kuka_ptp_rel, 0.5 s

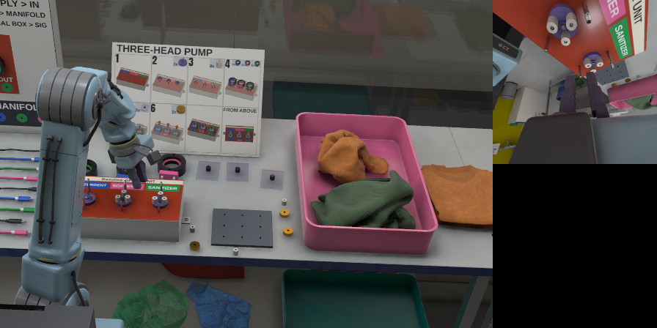R joints 21 16 15 118 -42 65 -74, 438 -112 146, -13 -26 -96, 91 -41 -1, 16. Torso joints 471. Camera -809 -322 1177, 79 -3 -61, 1 -100 5

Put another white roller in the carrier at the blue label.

PTP_REL {A1 25.11, A2 7.33, A3 4.40, A4 -3.35, A5 23.34, A6 -8.80, A7 -49.74}
GRIP(18.6)
